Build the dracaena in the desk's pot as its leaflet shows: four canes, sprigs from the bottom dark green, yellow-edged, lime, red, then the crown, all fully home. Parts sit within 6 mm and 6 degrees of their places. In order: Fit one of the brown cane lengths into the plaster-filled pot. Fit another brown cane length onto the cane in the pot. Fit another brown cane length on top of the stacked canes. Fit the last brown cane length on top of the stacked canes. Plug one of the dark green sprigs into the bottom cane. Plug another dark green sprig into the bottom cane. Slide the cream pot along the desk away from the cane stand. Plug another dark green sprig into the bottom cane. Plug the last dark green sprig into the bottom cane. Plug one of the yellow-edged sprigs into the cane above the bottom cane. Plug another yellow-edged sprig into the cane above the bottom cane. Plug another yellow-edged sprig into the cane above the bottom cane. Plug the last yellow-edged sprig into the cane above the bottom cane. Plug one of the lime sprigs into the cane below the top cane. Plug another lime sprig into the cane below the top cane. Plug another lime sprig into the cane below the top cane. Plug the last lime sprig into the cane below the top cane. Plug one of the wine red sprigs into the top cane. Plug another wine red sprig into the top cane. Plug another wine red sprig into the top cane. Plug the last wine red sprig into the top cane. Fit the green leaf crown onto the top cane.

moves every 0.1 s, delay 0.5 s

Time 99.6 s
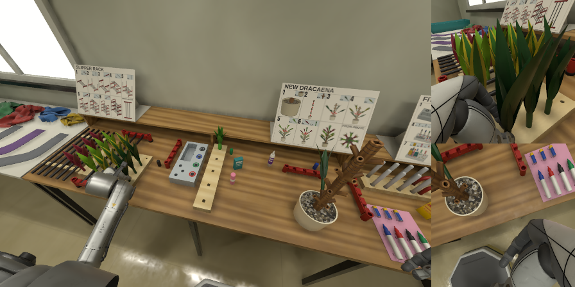C543 R605610269419555483547580537014t515529634i516572636m507547580r489544571e637509198 L390660367524588542587500451000t517461634i518439635m507453575r489456567e401641248

L501481487502508493500t501490497m500500497r500499498e479490486
L499479483501511490500
L495479480500513489500t501490497m500499498r500499499
L489478479498514489500
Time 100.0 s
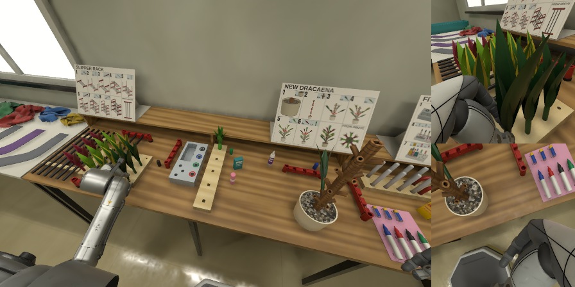C543 R605610269419555483547580537014t515529634i516572636m507547580r489544571e637509198 L391655367526587542586499449000t517461634i518439635m507452572r489455563e399640249

L485476479497515489500
L485472477497514490500
L486471475497512491500
L490474475497509493500
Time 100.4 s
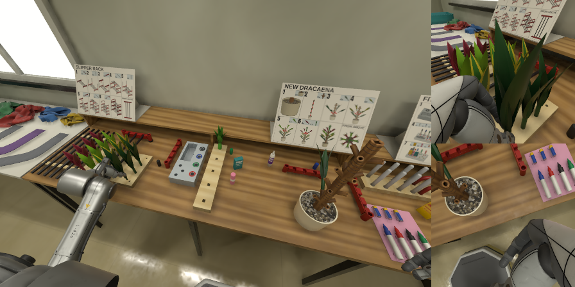C543 R605610269419555483547580537014t515529634i516572636m507547580r489544571e637509198 L392646361541582539578491438000t517461634i518439635m507452569r489454561e391636243

L493478477498507494500
L496484483499504496500
L497490488499503498500
L498495494
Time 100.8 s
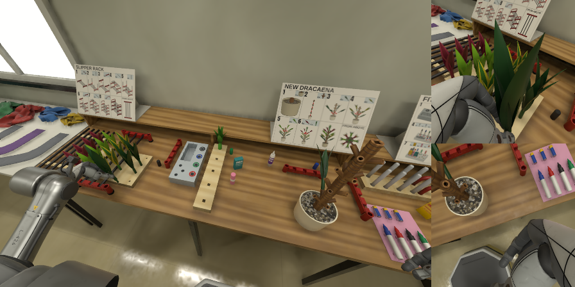C543 R605610269419555483547580537014t515529634i516572636m507547580r489544571e637509198 L387635351559576526562478425000t517461634i518439635m507451568r489454560e376624236

hold
L500500499500500499500
L500500499
hold
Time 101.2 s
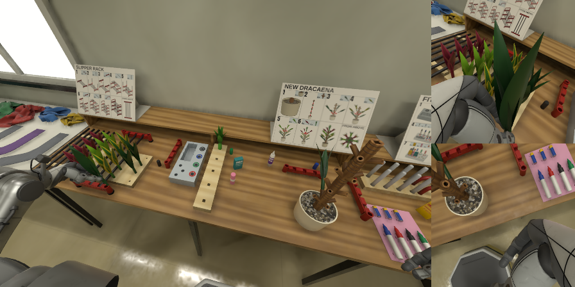C543 R605610269419555483547580537014t515529634i516572636m507547580r489544571e637509198 L385627343566573519553472420000t517461634i518439635m507451568r489454560e368615229

hold
B498494500
B496485500
B493474500
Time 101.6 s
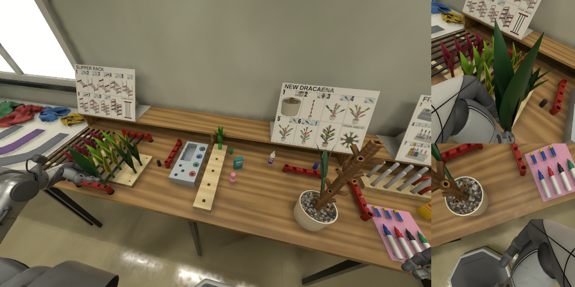C543 R605610269419556483547580537014t515529634i516572636m507547580r489544571e637509198 L385627342567572517552471420000t517461634i518439635m507451568r489454560e367614228

B490463499
B487454499
B485447499
B483442499
B482437499
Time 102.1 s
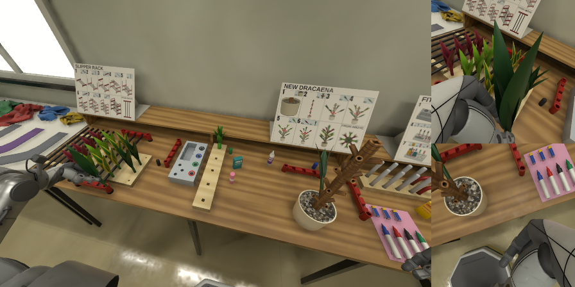C543 R606609269419556483547580537014t515529634i516572636m507547580r489544571e639509197 L386627342568572517552470420000t517461634i518439635m507451568r489454560e369614228

B482436499
B482435499
B483438499
B484441500
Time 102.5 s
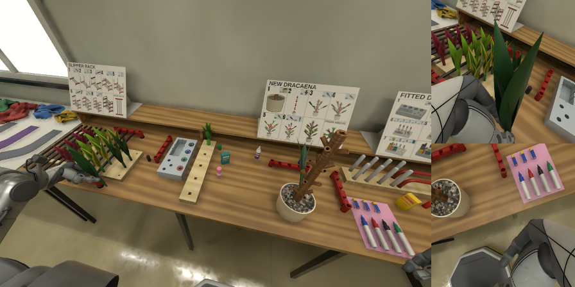C543 R606610269419556483547580537014t515529634i516572636m507547580r489544571e638509198 L385627342567572517552471420000t517461634i518439635m507451568r489454560e368614228

B485447500
B487454499
B490464499
B493474500
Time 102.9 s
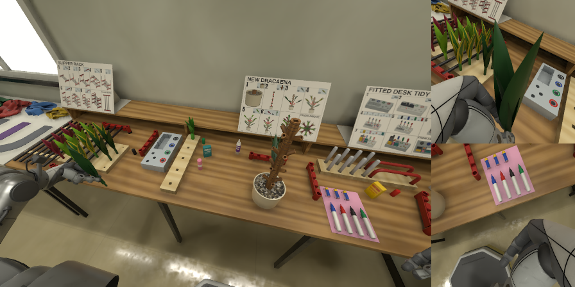C543 R605610269419556483547580537014t515529634i516572636m507547580r489544571e637509198 L385627342567572517552471420000t517461634i518439635m507451568r489454560e367614228

B495484500
hold
hold
hold
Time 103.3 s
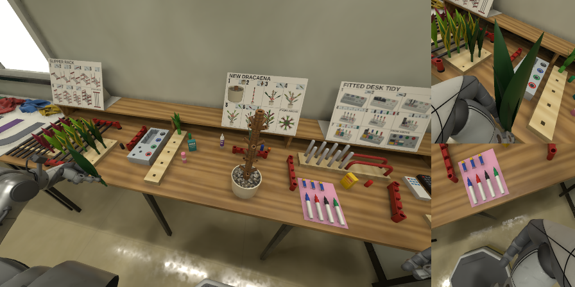C543 R605610269418555483547580537014t515529634i516572636m507547580r489544571e636509199 L385626342567572518552471420000t517461634i518439635m507451568r489454560e367614229

hold
hold
hold
Lt502489496i501509497r500499500
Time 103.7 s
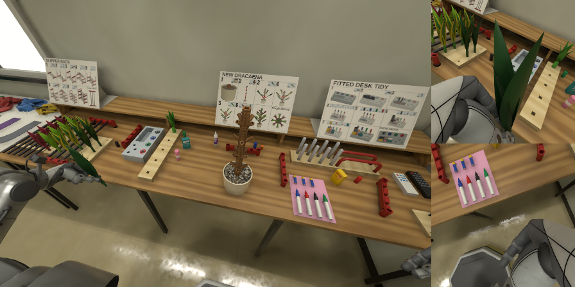C543 R605610269419555483547580537014t515529634i516572636m507547580r489544571e636509199 L384626342567572518552471420000t517461634i518439635m507451568r489454560e367614229

hold
hold
L503501504500500499500
L508502509499500498500t502491497i502511496
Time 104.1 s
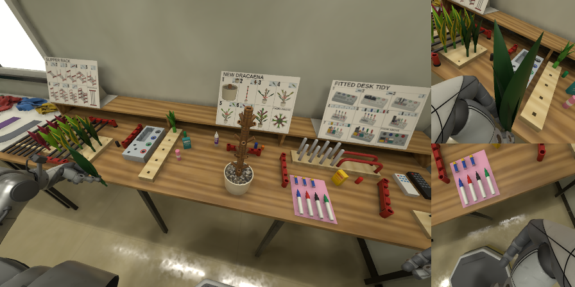C543 R606610269419556483547580537014t515529634i516572636m507547580r489544571e638509198 L385627342567572517552471420000t517461634i518439635m507451568r489454560e368614228

L514503517498500497500
L520505522498499495500
L528506527498499493500
L536506529497498492500
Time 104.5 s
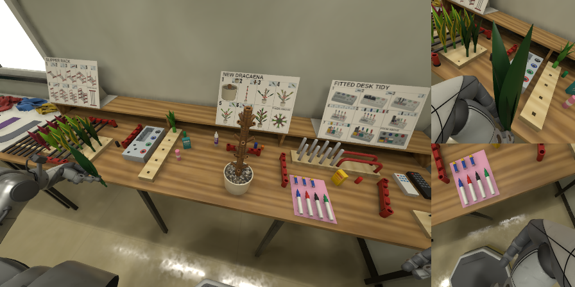C543 R605610269419556483547580537014t515529634i516572636m507547580r489544571e637509198 L385627342567572517552471420000t517459633i517439635m507451568r489453560e368614228

L542504528497498492500
L546501526497497492500
L548498523497497491500
L549497520498497490500
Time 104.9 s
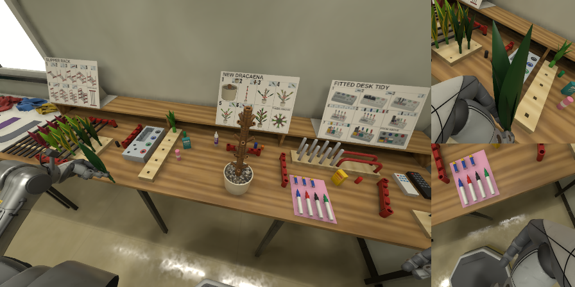C543 R605610269419556483547580537014t515529634i516572636m507547580r489544571e637509198 L391628349571569516551466421000t517460633i518439635m507451568r489453560e368616236

L550495518498497490500
L550493517498497491500
L550492515498497491500
L551492514498498491500
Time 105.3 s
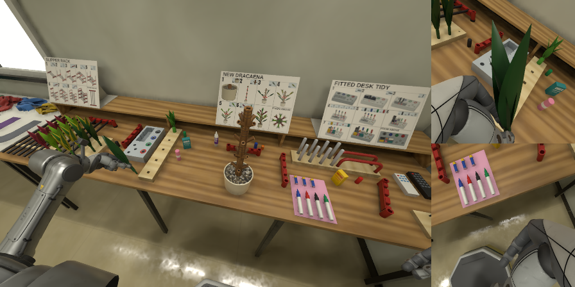C543 R605610269419556483547580537014t515529634i516572636m507547580r489544571e637509198 L409630361578561515548456424000t517460633i518439635m507451568r489453560e373623251

L551492511498498491500
L552493508498498492500
L552494505498499492500
L553496502499499492500
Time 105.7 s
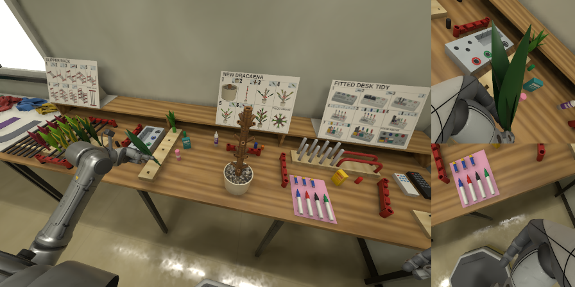C543 R605610269419556483547580537014t515529634i516572636m507547580r489544571e637509198 L431628369585550516545447428000t517460633i518439635m507451568r489453560e383629264

L553498498499499493500
L553499494499499494500
L553501492500499495500
L550503491500498496500
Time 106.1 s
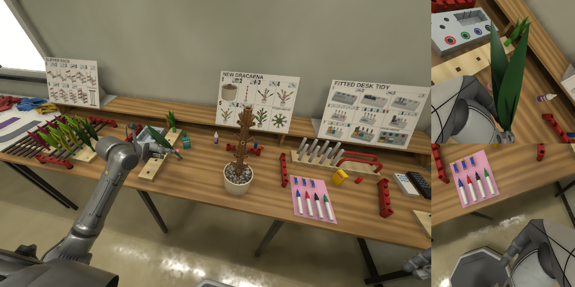C543 R605610269419556483547580537014t515529634i516572636m507547580r489544571e637509198 L454625374590539518540439432000t517460633i518439635m507451568r489453560e396635274

L543503491500498496500
L536503491500499497500e521505496
L525503493501499498500e504501500
L515502496e500500501
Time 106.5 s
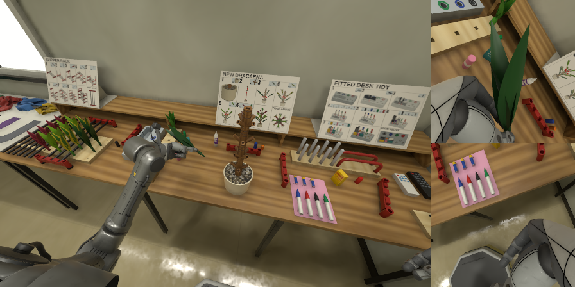C543 R605610269419556483547580537014t515529634i516572636m507547580r489544571e637509198 L477623374594530518534434433000t517460633i518439635m507451568r489453560e412641278

L506502498500500499500
L501500499
hold
hold
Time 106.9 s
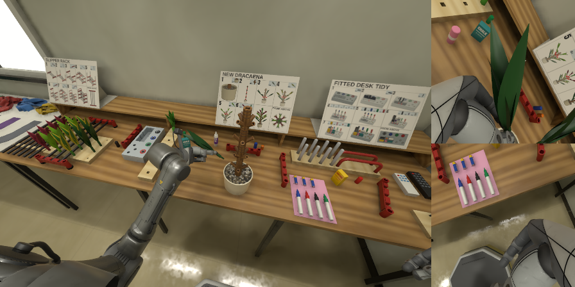C543 R605610269419555483547580537014t515529634i516572636m507547580r489544571e636509198 L496625371595525520533432434000t517460633i518439635m507451568r489453560e426644276

hold
L499500499501500501500
L500501498501499502500
L501501498501499503500
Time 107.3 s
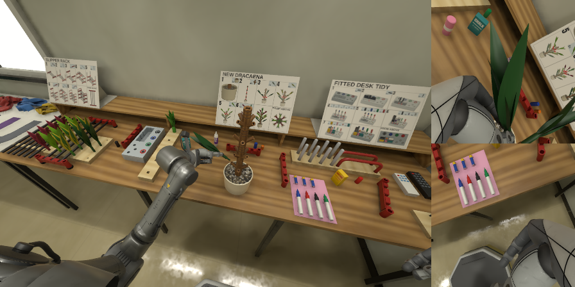C543 R605610269419555483547580537014t515529634i516572636m507547580r489544571e637509198 L501625370595524521532432434000t517460633i518439635m507451568r489453560e426644276

L501501498501499503500
L501502499502499503500
L501502499
L501501498501500502500
L501502498501499502500
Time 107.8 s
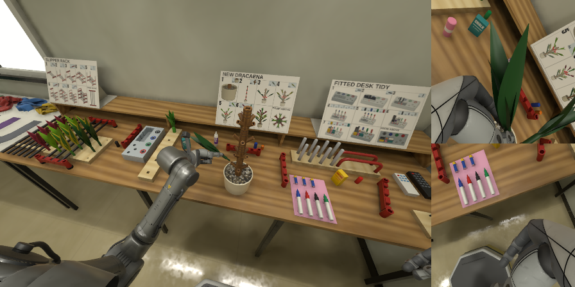C543 R605610269419555483547580537014t515529634i516572636m507547580r489544571e637509198 L501626369594526522534433434000t517460633i518439635m507451568r489453560e427644276

L503502498e498499501
L504503498e494498503
L505505498e493498504
L506506498e495499503
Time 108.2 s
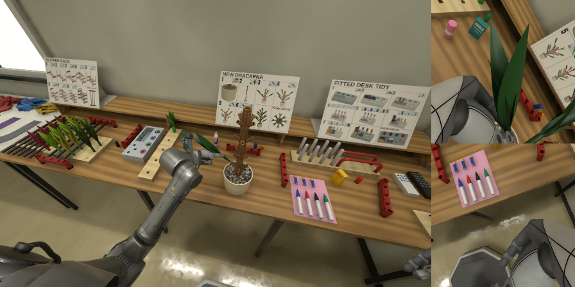C543 R605610269419555483547580537014t515529634i516572636m507547580r489544571e637509198 L502627369593529523537436433000t517460633i518439635m507451568r489453560e428645275

L508507497500501500500
L509507497t502493498
hold
L501500499
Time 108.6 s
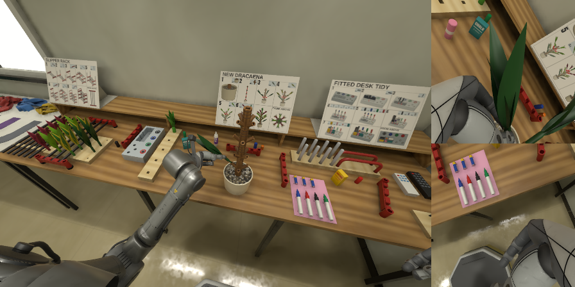C543 R605610269419555483547580537014t515529634i516572636m507547580r489544571e637509198 L504628369592530525539437433000t517459633i518439635m507451568r489453560e427644276

hold
hold
hold
hold
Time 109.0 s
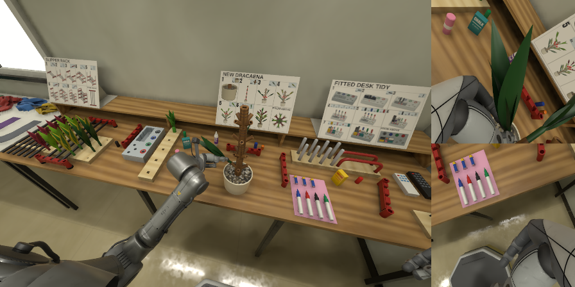C543 R605610269419555483547580537014t515529634i516572636m507547580r489544571e637509198 L507631368592531524538437432000t517460633i518439635m507451568r489453560e426644276

hold
hold
hold
hold
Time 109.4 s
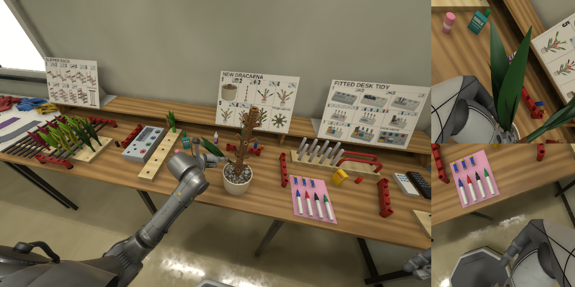C543 R605610269419556483547580537014t515529634i516572636m507547580r489544571e637509198 L507631368592530524538437432000t517460633i518439635m507451568r489453560e426644276

hold
Lt502490497i501510497
hold
hold
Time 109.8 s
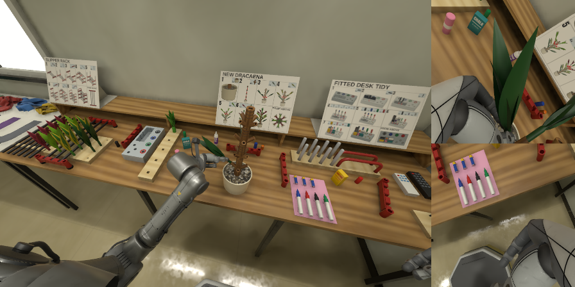C543 R605610269419555483547580537014t515529634i516572636m507547580r489544571e637509198 L507631368592530524538437432000t517460633i518439635m507451568r489453560e426644276

hold
hold
hold
hold
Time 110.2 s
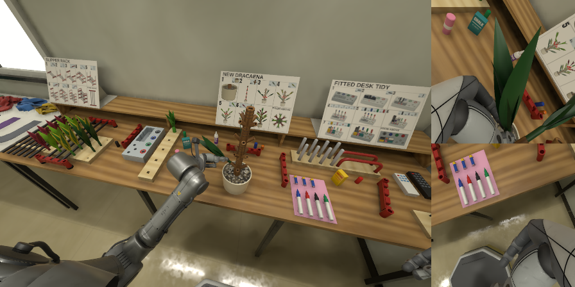C543 R605610269419555483547580537014t515529634i516572636m507547580r489544571e637509198 L506631368592530524539437432000t517460633i517440635m507451568r489453560e426644276

hold
hold
hold
hold
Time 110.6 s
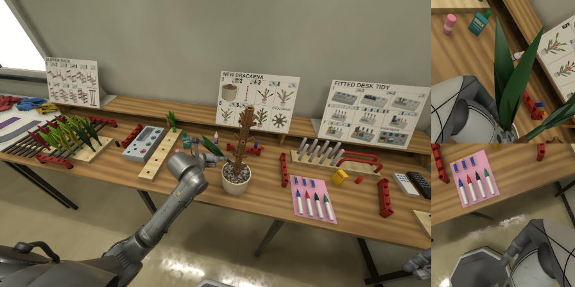C543 R605610269419556483547580537014t515529634i516572636m507547580r489544571e637509198 L506631368592530524539437432000t517460633i517439635m507451568r489453560e426644276

hold
hold
hold
hold
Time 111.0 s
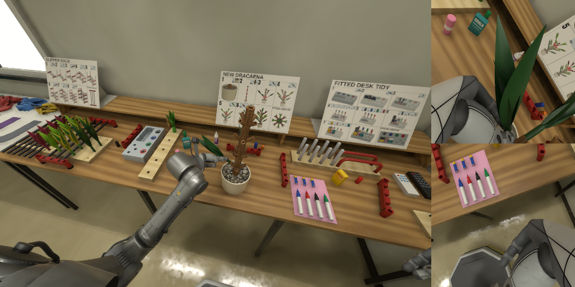C543 R605610269419556483547580537014t515529634i516572636m507547580r489544571e637509198 L506631368592530524539437432000t517460633i517439635m507451568r489453560e426644276

hold
hold
hold
hold
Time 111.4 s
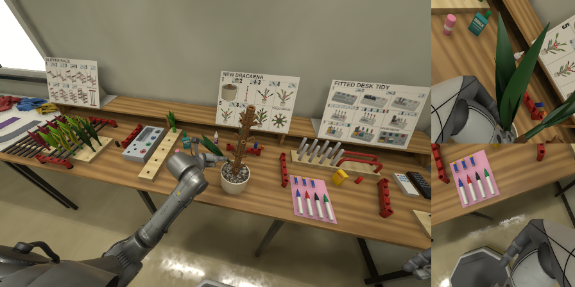C543 R605610269419556483547580537014t515529634i516572636m507547580r489544571e637509198 L506631368592530524539437432000t517460633i517439635m507451568r489453560e426644276

hold
hold
hold
hold
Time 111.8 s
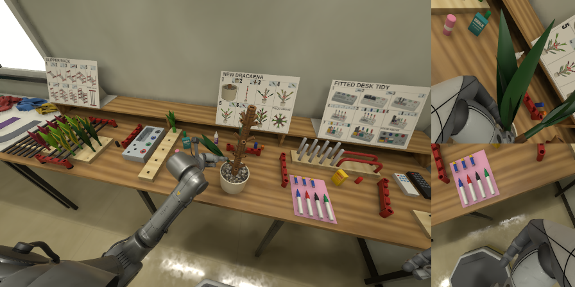C543 R605610269419556483547580537014t515529634i516572636m507547580r489544571e637509198 L506630368592530524539437432000t517460633i517439635m507451568r489453560e426644276

hold
hold
hold
hold
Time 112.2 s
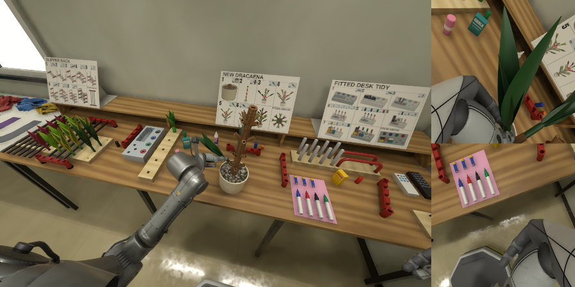C543 R605610269419556483547580537014t515529634i516572636m507547580r489544571e637509198 L506630369592530524539437432000t517460633i517439635m507451568r489453560e426644276

hold
hold
hold
hold
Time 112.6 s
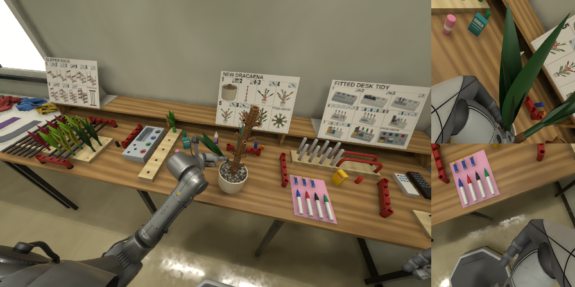C543 R605610269419556483547580537014t515529634i516572636m507547580r489544571e637509198 L506630369592530524539437432000t517460633i517440635m507451568r489453560e426644276

hold
hold
hold
hold
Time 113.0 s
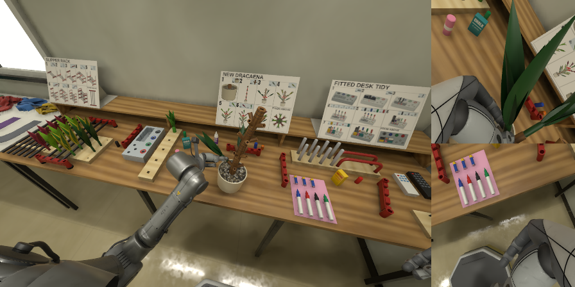C543 R605610269419556483547580537014t515529634i516572636m507547580r489544571e637509198 L506630369592530524539437432000t517460633i517440635m507451568r489453560e426644276

hold
hold
hold
hold
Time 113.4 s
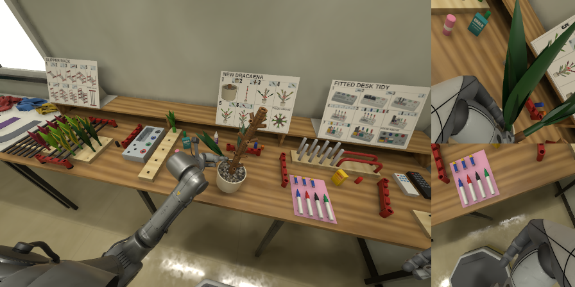C543 R605610269419556483547580537014t515529634i516572636m507547580r489544571e637509198 L506630369592530524539437432000t517460633i517440635m507451568r489453560e426644276

hold
hold
hold
hold
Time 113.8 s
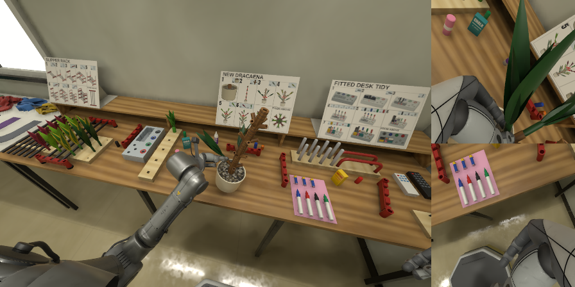C543 R605610269419556483547580537014t515529634i516572636m507547580r489544571e637509198 L506630369592530524538437432000t517461634i517440635m507451568r489453560e426644276

hold
hold
hold
hold
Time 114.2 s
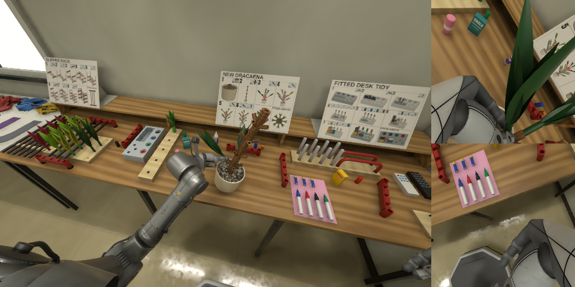C543 R605610269419556483547580537014t515529634i516572636m507547580r489544571e637509198 L506630369592530524538437432000t517461634i517440635m507451568r489453560e426644276

hold
hold
hold
Lt503489497i501507498
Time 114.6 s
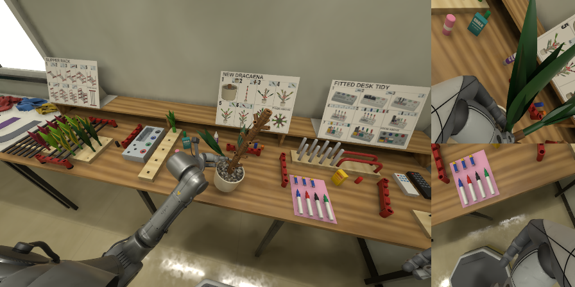C543 R605610269419556483547580537014t515529634i516572636m507547580r489544571e637509198 L506630369592530524538437432000t517461634i518441635m507451568r489453560e426644276

hold
hold
hold
hold
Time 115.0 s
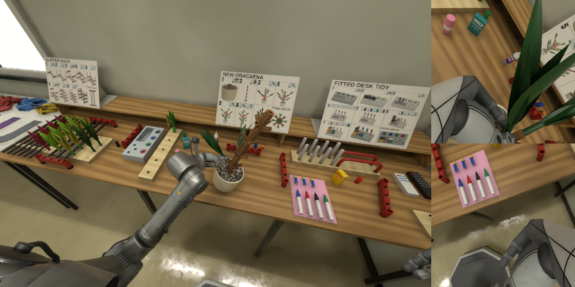C543 R605610269419556483547580537014t515529634i516572636m507547580r489544571e637509198 L506630369592530524538437432000t517462634i518441635m507451568r489453560e426644276

hold
Lt504487496i501505498
hold
hold
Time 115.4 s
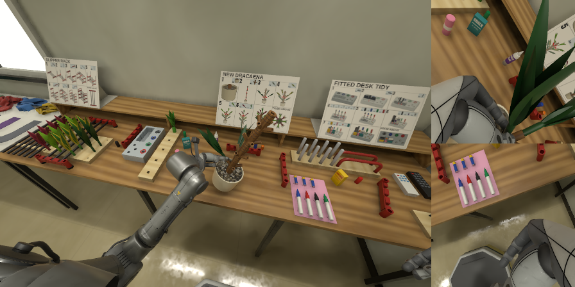C543 R605610269419556483547580537014t515529634i516572636m507547580r489544571e637509198 L506630369592530524538438432000t516463634i518442635m507451568r489453560e426644276

Lt504487496
Lt504487496
Lt504487496
Lt504487496
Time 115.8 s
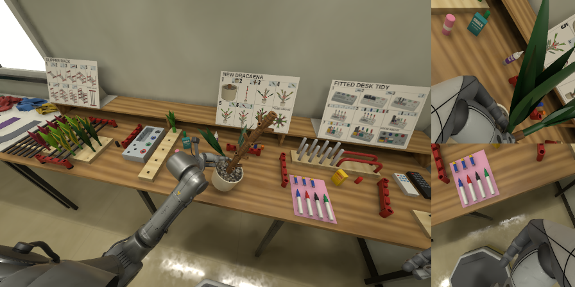C543 R605610269419556483547580537014t515529634i516572636m507547580r489544571e637509198 L506630369592530524538437432000t516463634i518442634m507451568r489453560e426644276

Lt504487496i500504499
Lt504487496
Lt504487496
Lt504487496
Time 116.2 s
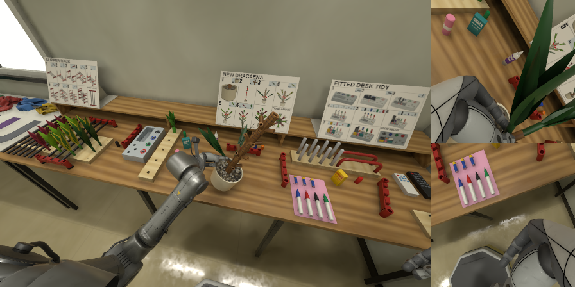C543 R605610269419556483547580537014t515529634i516572636m507547580r489544571e637509198 L506630369592530524538437432000t516463634i518442634m507451568r489453560e426644276

Lt505487496
Lt505486496
Lt505486496
Lt505486496
